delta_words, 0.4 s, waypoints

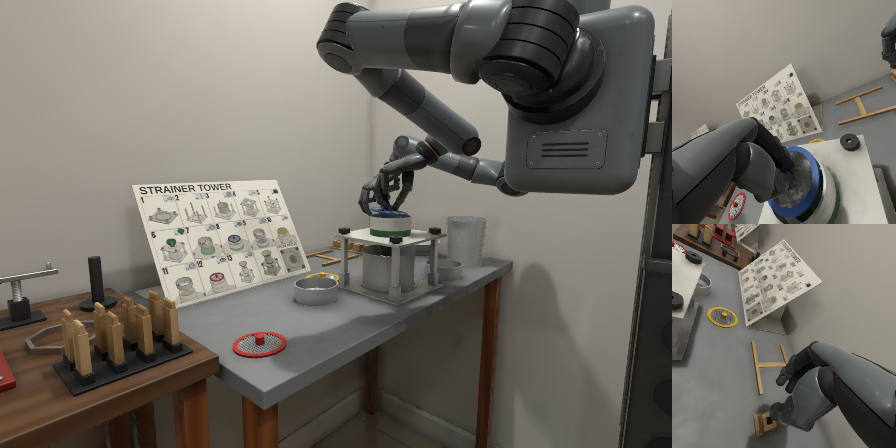R 130 153 1277, 2 100 0, -99 2 -11, 24, tips 17 27 124, 25 67 125, 6 66 124, -13 40 67. L 136 97 961, -17 98 2, 96 17 -20, 6, tips 17 -34 124, 24 -54 125, 6 -58 125, -14 -43 56. Base. Camera 312, 0 15 99, 100 0 0

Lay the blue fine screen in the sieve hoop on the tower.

R right 0 open 1t500500500i500501500m500501500r500500500 L right 5 down 9 near 1 tipright 2 close 6t501485495i499507497m500509495r500500500 B500500500
